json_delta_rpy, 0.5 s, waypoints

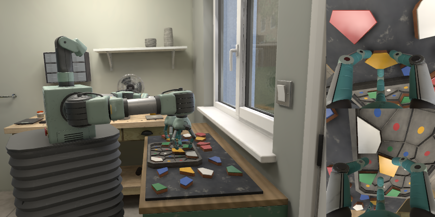R 544 -89 71, 0 0 -100, -70 71 0, 61, tips 0 -39 146, 33 19 146, -33 19 146. L 629 159 31, 0 0 -100, 99 -14 0, 48, tips 0 32 146, 27 -16 146, -29 -17 146. Base. Camera -81 -1079 456, 46 87 -16, 88 -47 -4

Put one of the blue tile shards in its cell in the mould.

{"right": {"position": {"x": 33.3, "y": -56.1, "z": 2.1}, "rotation": {"roll": 0.2, "pitch": 0.0, "yaw": 2.5}, "grip": 0.39, "thumb": {"thumb_x": 0.0, "thumb_y": 1.9, "thumb_z": 0.5}, "index": {"index_x": -1.9, "index_y": -1.2, "index_z": 0.6}, "middle": {"middle_x": 1.9, "middle_y": -0.7, "middle_z": 0.6}}, "left": {"position": {"x": 0.2, "y": -25.4, "z": 42.1}, "rotation": {"roll": 0.0, "pitch": 0.1, "yaw": -7.4}, "grip": 0.24, "thumb": {"thumb_x": 0.0, "thumb_y": -10.5, "thumb_z": -3.2}, "index": {"index_x": -13.7, "index_y": 7.3, "index_z": -4.9}, "middle": {"middle_x": 14.3, "middle_y": 7.9, "middle_z": -5.0}}}
